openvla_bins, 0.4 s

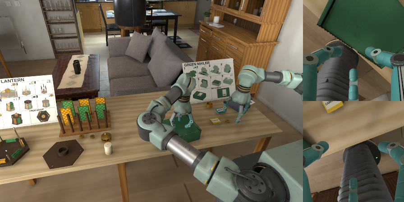R 460 70 1044, -2 83 56, 77 37 -52, 100, tips 0 -58 147, 50 29 147, -51 29 147. L 152 116 996, -1 83 56, 2 -56 83, 50, tips 0 33 146, 28 -16 146, -29 -16 146. Base. Camera 1605, 1 -83 -56

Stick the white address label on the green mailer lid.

128 128 128 128 128 128 180 128 128 128 128 128 128 128 128 128 128 128 128 128 128 128 90 128 128 128 128 128 128 128 128 128 96 85 117
